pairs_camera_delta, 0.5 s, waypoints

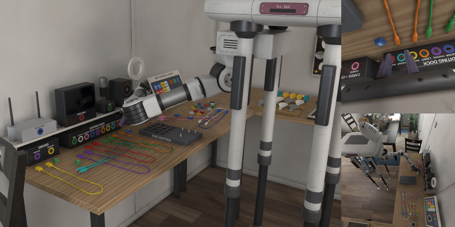R -237 47 1842, -48 69 55, -55 26 -80, 29. Base. Camera 665, 1 -95 -30

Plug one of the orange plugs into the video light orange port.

position x=-3 y=+47 z=+15 rotation rx=+0.1 ry=-0.5 rz=-0.1 | base forward=+0 left=+0 turn_left=+0.0
